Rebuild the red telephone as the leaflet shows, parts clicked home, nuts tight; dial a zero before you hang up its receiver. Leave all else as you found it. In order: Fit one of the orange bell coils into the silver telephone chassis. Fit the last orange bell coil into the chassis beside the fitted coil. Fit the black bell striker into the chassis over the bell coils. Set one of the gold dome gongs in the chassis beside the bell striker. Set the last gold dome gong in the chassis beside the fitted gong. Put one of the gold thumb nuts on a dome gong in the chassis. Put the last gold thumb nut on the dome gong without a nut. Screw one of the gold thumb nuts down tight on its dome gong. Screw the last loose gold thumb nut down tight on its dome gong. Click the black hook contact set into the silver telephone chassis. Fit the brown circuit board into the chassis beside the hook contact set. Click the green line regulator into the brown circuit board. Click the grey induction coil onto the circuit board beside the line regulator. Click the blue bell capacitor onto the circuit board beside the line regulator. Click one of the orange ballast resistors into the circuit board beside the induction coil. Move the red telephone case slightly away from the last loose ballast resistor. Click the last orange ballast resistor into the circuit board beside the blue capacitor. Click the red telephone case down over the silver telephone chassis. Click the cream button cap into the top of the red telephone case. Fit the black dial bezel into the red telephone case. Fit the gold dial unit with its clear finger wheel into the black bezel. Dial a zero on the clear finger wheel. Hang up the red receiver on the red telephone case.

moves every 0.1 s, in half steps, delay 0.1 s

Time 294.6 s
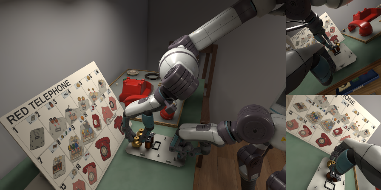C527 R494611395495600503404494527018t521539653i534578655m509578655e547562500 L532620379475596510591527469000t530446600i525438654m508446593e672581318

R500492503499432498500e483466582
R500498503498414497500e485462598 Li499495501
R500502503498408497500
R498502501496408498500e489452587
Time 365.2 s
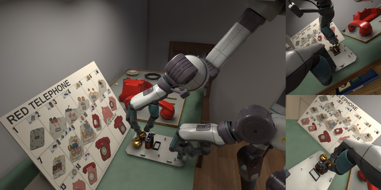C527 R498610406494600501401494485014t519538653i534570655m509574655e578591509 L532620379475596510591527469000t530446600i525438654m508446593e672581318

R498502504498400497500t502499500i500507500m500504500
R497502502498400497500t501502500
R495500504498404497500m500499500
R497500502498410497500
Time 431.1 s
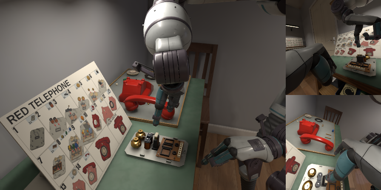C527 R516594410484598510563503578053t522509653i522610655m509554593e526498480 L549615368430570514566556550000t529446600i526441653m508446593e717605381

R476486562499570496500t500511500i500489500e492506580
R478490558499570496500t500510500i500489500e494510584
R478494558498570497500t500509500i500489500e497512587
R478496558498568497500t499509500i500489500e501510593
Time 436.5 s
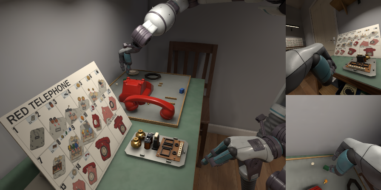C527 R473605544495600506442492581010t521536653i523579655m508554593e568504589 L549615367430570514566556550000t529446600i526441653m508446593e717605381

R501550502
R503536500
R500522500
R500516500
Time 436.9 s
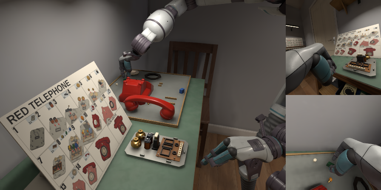C527 R472615544495600506443492582010t521536653i523579655m508554593e566508587 L548615367430570514566556550000t529446600i526441653m508446593e717605381

hold
hold
R500500500t500501500i500499500
Rt500505500i500496500
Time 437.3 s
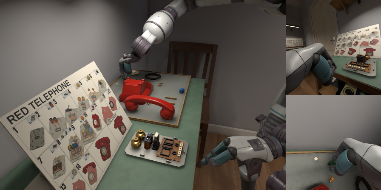C527 R472616544495600506443492582010t521536653i523579655m508554593e565508587 L549615367430570514566556550000t529446600i526441653m508446593e717605381

hold
Rt500504500i500496500
Rt500504500i500496500
Ri500496500
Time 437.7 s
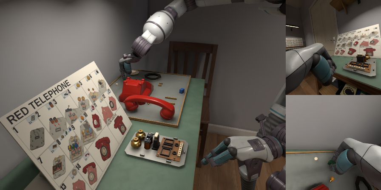C527 R472616544495600506443492582002t521542653i524574655m508554593e565508587 L549615367430570514566556550000t529446600i526441653m508446593e717605381

Rt500504500i500496500
Rt501500500i500499500
Rt502516495i503484494m500500498
Rt504532486i506469485m500499496
Rt506543478i509459477
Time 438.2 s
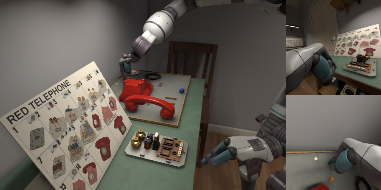C527 R472616544495600506443492582000t522544653i524571654m508554592e565508587 L549615367430570514566556550000t529446600i526441653m508446593e717605381

Rm500500496
Rm500500496
Rm501500496
Rm500500496
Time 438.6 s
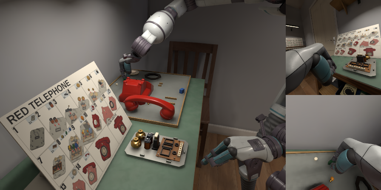C527 R472616544495600506443492582000t520546652i524571654m508554587e565508587 L549615367430570514566556550000t529446600i526441653m508446593e717605381

hold
Rm500500496
hold
Rm500500496e505508504
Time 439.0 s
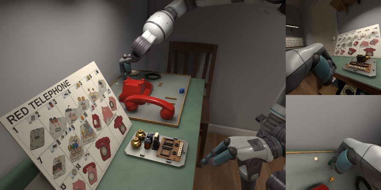C527 R472616544495600506443492582000t520546652i524571654m509554582e565508587 L549615367430570514566556550000t529446600i526441653m508446593e717605381

Re512520506
Rm500501498e515526507
Re515526507
Re515528507
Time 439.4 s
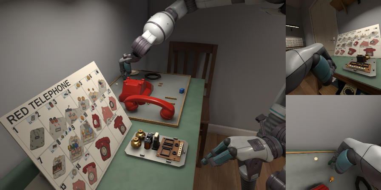C527 R472616544495600506443492582000t520546652i524571654m509555579e568513588 L548615367430570514566556550000t529446600i526441653m508446593e717605381

R500500500e514526505
R499498498e514524505
R499500498500498500500e512526503
Rt509540479m500501499e512528503
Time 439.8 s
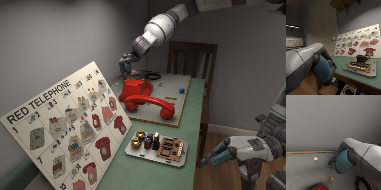C527 R472616544495600506443492582000t520546652i524571654m509555579e571519589 L549615367430570514566556550000t529446600i526441653m508446593e717605381

Re514528502
Re514528502
R500498500e516528501
Re514532499
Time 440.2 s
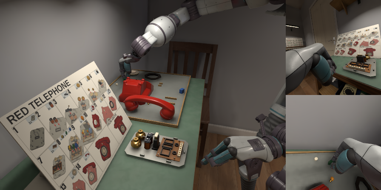C527 R472616544495600506442492581000t520546652i524571654m509556578e574525589 L549615367430570514566556550000t529446600i526441653m508446593e717605381

Re514532499
Re513534498
R499500498e515534497
Re516536495
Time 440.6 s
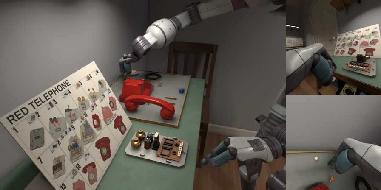C527 R473616544495600506442492581000t520546652i524571654m509556578e577532589 L549615367430570514566556550000t529446600i526441653m508446593e717605381

Re516538495
R499500498e517540493
Re518542491
Re520544490
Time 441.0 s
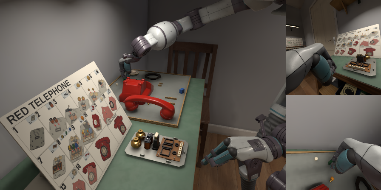C527 R472616544495600506442493581000t520546652i524571654m509556578e581540588 L549615367430570514566556550000t529446600i526441653m508446593e717605381

Rt510540480e521548487
Re521548485
Re521550482
R499502498e522554479
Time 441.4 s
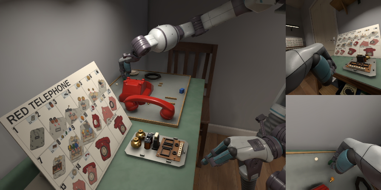C527 R473616544496600506443493582000t520546652i524570654m509556578e585550585 L549615367430570514566556550000t529446600i526441653m508446593e717605381

R499502498501500502500e522556476
Re523556473
Re522556469
Re523558463
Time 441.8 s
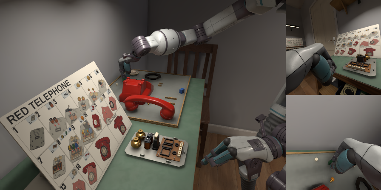C527 R472616544495600506443493581000t520546652i524570654m509556578e590562579 L549615367430570514566556550000t529446600i526441653m508446593e717605381

R499500498e522558459
Re517550463
R500500500
hold
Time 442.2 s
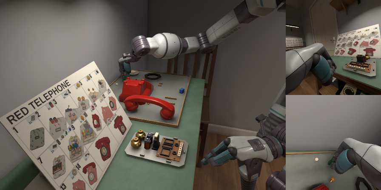C527 R473616544495600506443493582000t520546652i524570654m509556578e594572572 L549615367430570514566556550000t529446600i526441653m508446593e717605381

hold
hold
hold
R500490500
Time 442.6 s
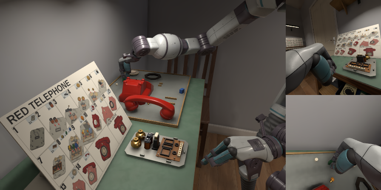C527 R472616544495600506443492582000t520546652i524570654m509556578e594572572 L549615367430570514566556550000t529446600i526441653m508446593e717605381

R500480500
R502468499t511541479
R508458494
R525444484500498500500
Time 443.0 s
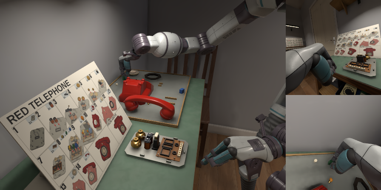C527 R473611544495600506443492582000t521546652i524571654m509556578e593570574 L549615367430570514566556550000t529446600i526441653m508446593e717605381

R548436470500494500500
R571442455500486500500
R586456442500478497500
R593472434500466497500
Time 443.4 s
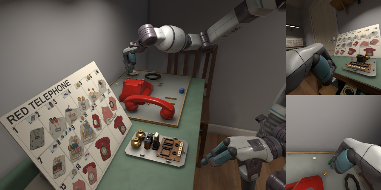C527 R484599536494600506437491577000t521546652i524571654m509556578e599568579 L548615367430570514566556550000t529446600i526441653m508446593e717605381

R593486427500458497500e550476545
R592494423500452497500e548472544
R588498418499450498500e542472541
R585504413498450497500e535476534
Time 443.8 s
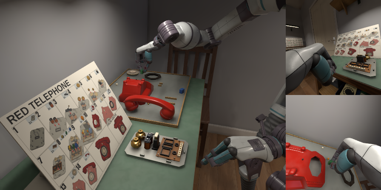C527 R504595520492600505416491553000t521546652i524571654m509556578e609563588 L549615367430570514566556550000t529446600i526441653m508446593e717605381

R578502410498450497500e523478525
R572504405498448497500e512484516
R568506400498448497500e503490508
R560504396499448498500e490498497
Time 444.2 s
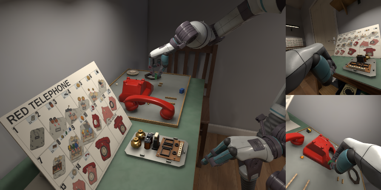C527 R520596501492600503402492519000t521546652i524571654m509556578e612560592 L549615367430570514566556550000t529446600i526441653m508446593e717605381

R552502392499448498500e481506487
R546506390498448497500e472518476
R536502387497450500500e465526466
R529504384497450500500
